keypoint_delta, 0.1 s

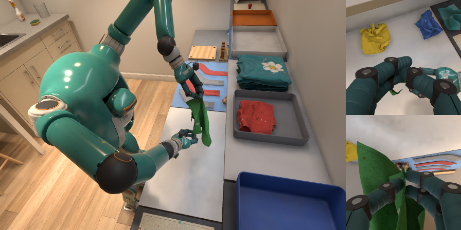R 39 739 586, 49 50 71, -82 0 57, 0, tips 0 -8 145, 12 11 146, -12 8 147. L 68 519 610, 49 78 -38, -60 0 -80, 0, tips 0 0 143, 12 3 145, -12 -2 146. Base. Camera 877, -5 71 70, 100 7 0

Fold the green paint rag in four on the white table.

R500500500496500503504500497t500505500i500496500m500495500 Lt500477485i500519488m500522488
